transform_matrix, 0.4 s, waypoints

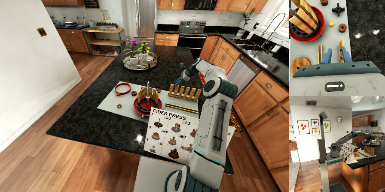R 747 26 186, 6 50 -86, 99 -13 0, 34. Base. Head 11 44. Camera 4 166 714, 71 14 -70, 19 -98 0
matrix: 0.110 0.992 0.061 0.747 0.855 -0.125 0.503 0.026 0.507 -0.003 -0.862 0.186; gripper: 0.034
base: 0.000 0.000 0.000
head: 0.193 0.768

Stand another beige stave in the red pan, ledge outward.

matrix: 0.110 0.992 0.066 0.774 0.853 -0.128 0.506 0.056 0.511 0.001 -0.860 0.175
head: 0.186 0.764
